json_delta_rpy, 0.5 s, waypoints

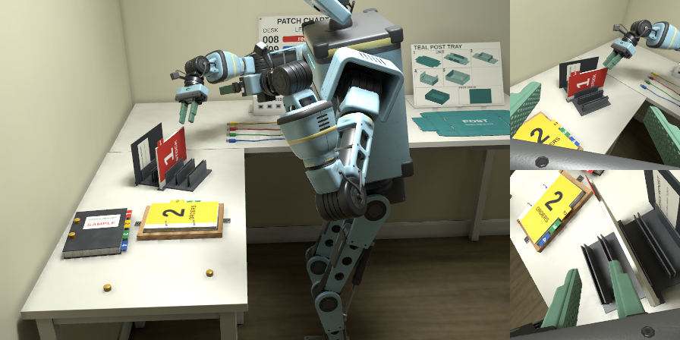R 525 -132 1048, 18 69 -70, 83 -49 -27, 31. L 322 286 1284, 54 -78 -32, -83 -55 -5, 110. Base. Camera 317 1637 1692, -1 -90 -43, -100 3 -2

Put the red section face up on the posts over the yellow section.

{"right": {"position": {"x": 20.0, "y": -33.5, "z": -2.2}, "rotation": {"roll": -13.1, "pitch": -7.8, "yaw": 11.0}}, "left": {"position": {"x": -0.4, "y": 0.3, "z": 0.2}}, "base": {"forward": -0.1, "left": 0.4, "turn_left": 0.0}}
